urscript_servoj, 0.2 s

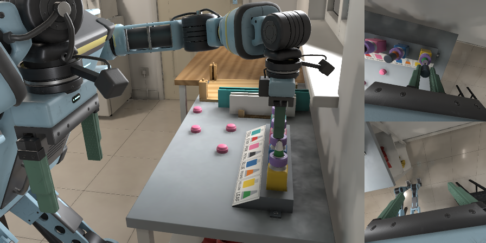R joints 134 72 -72 131 116 -110 65, 340 -314 271, 0 0 -100, 0 -100 0, 110. L joints 123 9 -83 62 90 -98 52, 609 50 177, 0 -1 -100, -3 -100 1, 21. Torso joints 368. Base. Camera 581 -666 515, -23 88 -41, 97 23 -5
servoj([2.3399, 1.2542, -1.2497, 2.2923, 2.0180, -1.9238, 1.1334]) # right
rq_move(0) # right
servoj([2.1491, 0.1650, -1.4480, 1.0898, 1.5690, -1.7090, 0.9010]) # left
rq_move(206) # left
set_torso([0.368])
set_base([0.000, 0.000, 0.0000])

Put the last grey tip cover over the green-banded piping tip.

servoj([2.1444, 0.1633, -1.4498, 1.0843, 1.5652, -1.7047, 0.9052]) # left
rq_move(225) # left
